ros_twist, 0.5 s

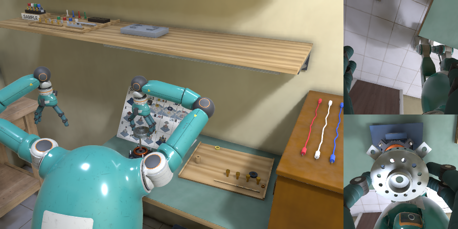R 390 -78 1060, 0 -1 -100, -27 -96 1, 72, tips 0 -47 145, 12 42 145, -12 42 144. L 320 342 1094, 0 0 -100, 0 -100 0, 126, tips 0 75 145, 12 -74 147, -12 -74 147. Camera -834 -500 1815, 86 20 -46, 22 -98 0

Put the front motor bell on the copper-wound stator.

right_twist: {linear: {x: -0.005, y: 0.016, z: -0.037}, angular: {x: 0.00, y: 0.00, z: 0.00}}
right_gripper: {position: 0.058}
right_thumb: {thumb_x: 0.000, thumb_y: 0.000, thumb_z: 0.000}
right_index: {index_x: 0.000, index_y: 0.000, index_z: 0.000}
right_middle: {middle_x: 0.000, middle_y: 0.000, middle_z: 0.000}
left_twist: {linear: {x: 0.000, y: 0.000, z: 0.000}, angular: {x: 0.00, y: 0.00, z: 0.00}}
left_gripper: {position: 0.126}
left_thumb: {thumb_x: 0.000, thumb_y: 0.000, thumb_z: 0.000}
left_index: {index_x: 0.000, index_y: 0.000, index_z: 0.000}
left_middle: {middle_x: 0.000, middle_y: 0.000, middle_z: 0.000}
